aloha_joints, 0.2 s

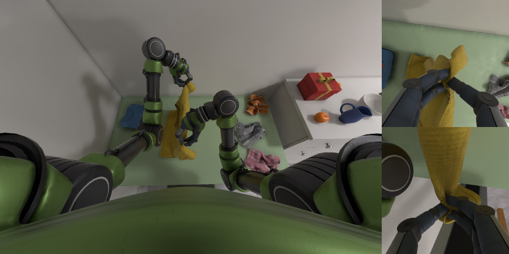R joints -21 4 141 74 -108 164, 273 32 1087, -36 37 -86, 2 -92 -40, 0, tips 0 -4 145, 12 8 146, -12 6 146. L joints -9 33 105 50 -109 126, 604 38 1087, 15 -16 -98, 0 -99 16, 0, tips 0 9 144, 12 -2 146, -12 -2 145. Torso joints 619. Base. Head 0 64. Camera 96 0 1603, 43 0 -90, 0 -100 0
[-0.158, 0.575, 1.830, 0.877, -1.897, 2.201, 0.00, 0.000, 0.009, 0.144, 0.012, -0.002, 0.146, -0.012, -0.002, 0.145, -0.371, 0.077, 2.462, 1.291, -1.877, 2.868, 0.00, 0.000, -0.004, 0.145, 0.012, 0.008, 0.146, -0.012, 0.006, 0.146, 0.619, 0.000, 0.000, 0.000, 0.002, 1.121]

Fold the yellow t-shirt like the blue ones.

[-0.243, 0.589, 1.758, 0.763, -1.895, 2.201, 0.00, 0.000, -0.022, 0.125, 0.012, 0.024, 0.130, -0.012, 0.020, 0.131, -0.270, -0.021, 2.481, 1.315, -1.878, 2.771, 0.00, 0.000, 0.027, 0.122, 0.012, -0.018, 0.132, -0.012, -0.019, 0.131, 0.619, 0.000, 0.000, 0.000, 0.003, 1.120]
